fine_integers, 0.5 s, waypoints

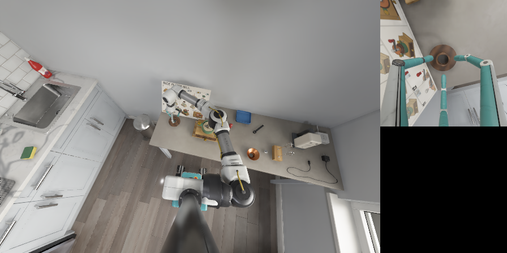R 548 206 92, -2 0 -100, -59 81 1, 64, tips 0 -38 200, 33 19 199, -33 19 199. Base. Camera 43 6 1078, 40 5 -91, 11 -99 0
54791,20626,9218,9655,-29705,-29,6356,0,-3845,19961,3293,1917,19910,-3284,1911,19938,0,0,0

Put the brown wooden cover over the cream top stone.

55476,21358,2251,9694,-29851,-39,6406,0,-3797,19957,3310,1935,19911,-3273,1914,19939,-3,-3,2
